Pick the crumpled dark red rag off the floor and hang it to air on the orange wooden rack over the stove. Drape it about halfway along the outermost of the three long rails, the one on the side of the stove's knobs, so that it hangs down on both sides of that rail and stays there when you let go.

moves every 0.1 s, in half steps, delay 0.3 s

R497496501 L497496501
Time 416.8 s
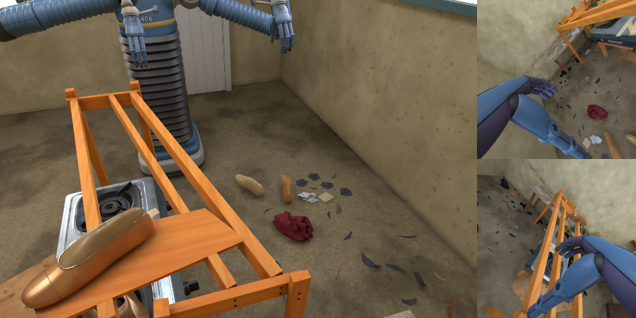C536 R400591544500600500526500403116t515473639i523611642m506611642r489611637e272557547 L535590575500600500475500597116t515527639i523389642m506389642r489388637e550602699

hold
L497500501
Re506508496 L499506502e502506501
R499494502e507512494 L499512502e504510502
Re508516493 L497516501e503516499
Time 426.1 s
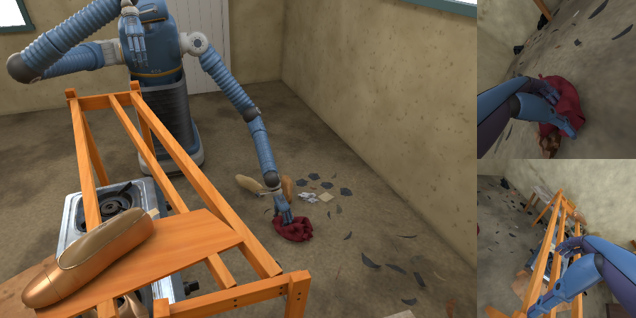C536 R399591544500600500525500403116t515473639i523611642m506611642r489611637e289592531 L545809527500600500445500584065t515499643i523419642m506419642r490417637e511719663

Lt499495501r500505500
Lt499495500i500505500m500505500r500505500
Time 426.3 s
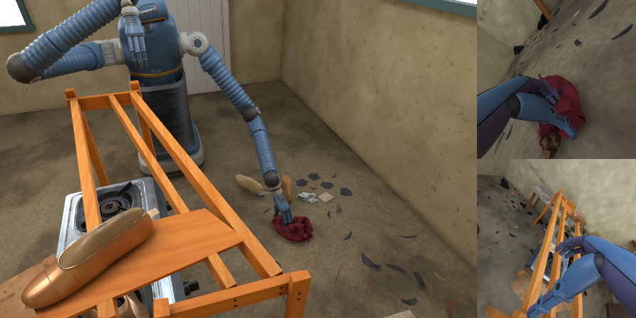C536 R399591544500600500525500403116t515473639i523611642m506611642r489611637e289592531 L545809527501600500445500584065t515498643i523419642m506419642r490417637e511719663

Li500505500m500505500r500505500
Lt500496500i500505500m500505500r500505500
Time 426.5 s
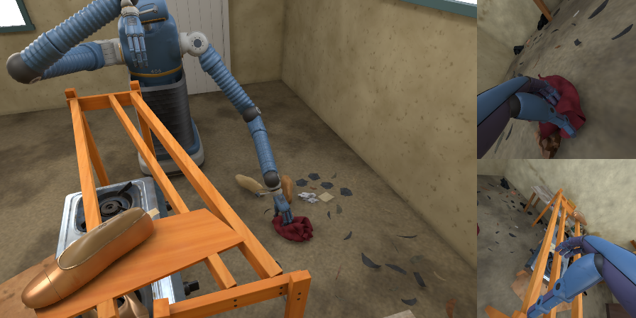C536 R399591544500600500525500403116t515473639i523611642m506611642r489611637e289592531 L545809527501600500445500584057t515495644i523422642m506422642r490421637e511719663

Lt500495500i500505500m500505500r500505500
Lt500495500i500505500m500505500r500505500
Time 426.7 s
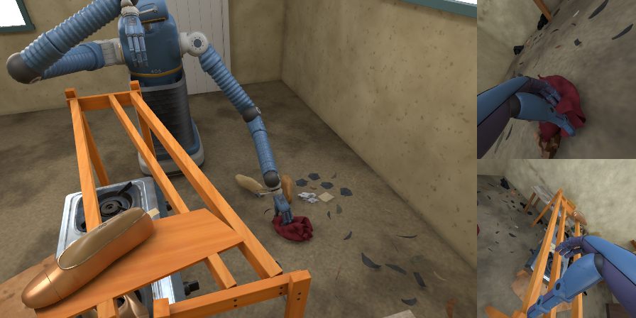C536 R399591544500600500525500403116t515473639i523611642m506611642r489611637e289592531 L545809527501600500445500584052t515492644i523425642m506425642r490424638e511719663

Lt500495500i500505500m500505500r500505500
Lt500495500i500505500m500505500r500505500
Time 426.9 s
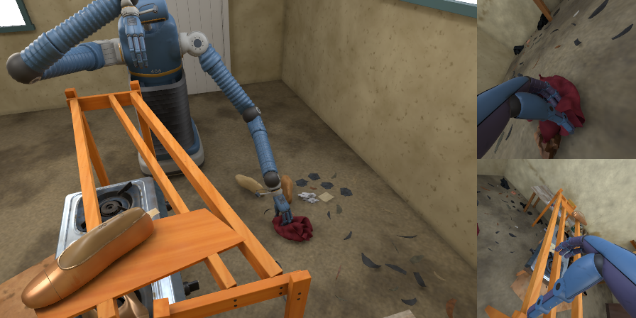C536 R399591544500600500525500403116t515473639i523611642m506611642r489611637e289592531 L545809527501600500445500584046t515489644i523428642m506428642r490427637e511719663

Lt500495500i500505500m500505500r500505500
Lt500495500i500505500m500505500r500505500
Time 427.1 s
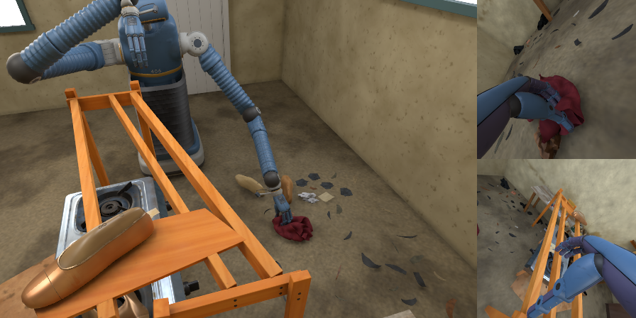C536 R399591544500600500525500403116t515473639i523611642m506611642r489611637e289592531 L545809527501600500445500584039t515484644i523431642m506431642r490430637e511719663

Lt500495500i500505500m500505500r500505500
Lt500495500i500506500m500505500r500505500
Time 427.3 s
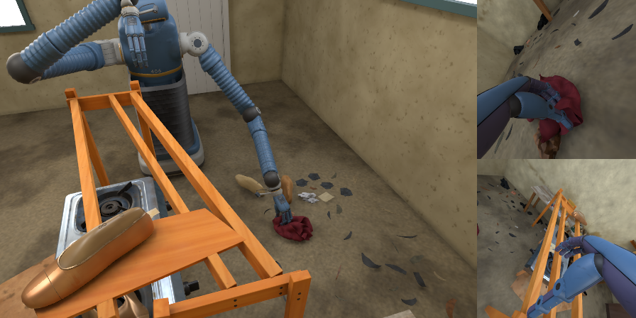C536 R399591544500600500525500403116t515473639i523611642m506611642r489611637e289592531 L545809527501600500445500584033t515482644i523434642m506434642r490433637e511719663

Lt500495500i500506500m500505500r500505500
Lt500495500i500506500m500505500r500505500
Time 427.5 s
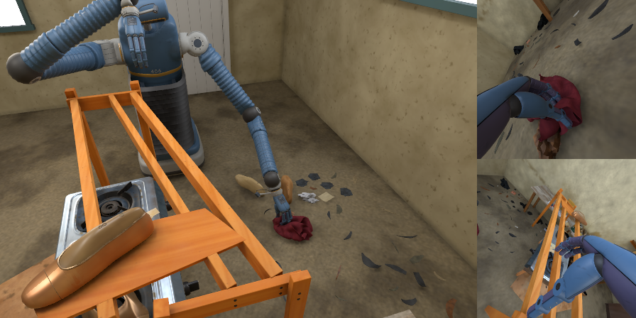C536 R399591544500600500525500403116t515473639i523611642m506611642r489611637e289592531 L545809527501600500445500584027t515479644i523437642m506437642r490437638e511719663

Lt500495500i500506500m500505500r500505500
Li500507500m500505500r500505500
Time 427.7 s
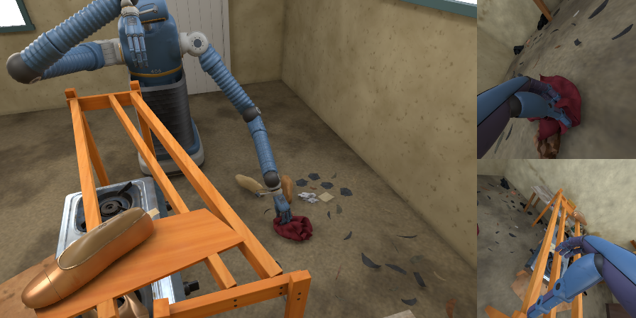C536 R399591544500600500525500403116t515473639i523611642m506611642r489611637e289592531 L545809527501600500445500584021t515476644i523440643m506440642r490440638e511719663

Lt500496499i500507499m500506499r500505500
Lt500496499i500508499m500506499r500505500
